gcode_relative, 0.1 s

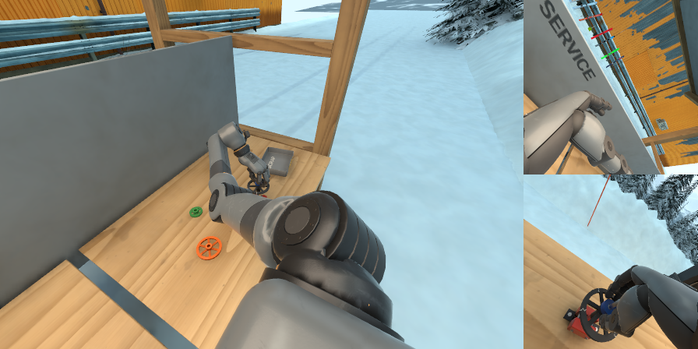R 397 -615 142, -1 0 -100, -100 8 1, 29, tips 17 24 124, 26 69 125, 6 69 124, -13 41 66. L 533 320 628, 31 -95 10, -92 -27 30, 96, tips 17 13 122, 29 -106 123, 6 -107 125, -18 -107 121. Base. Head -62 41. Camera 90 -75 706, 36 -67 -65, -88 -47 0

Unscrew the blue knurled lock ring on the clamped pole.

T1 G91 G1 X0.0 Y0.0 Z0.0 A0.0 B0.0 C0.0 S18.9
T1 M100 (thumb) 0.1 -7.0 0.0
T1 M100 (index) 0.9 9.0 0.0
T1 M100 (middle) 0.0 9.0 0.1
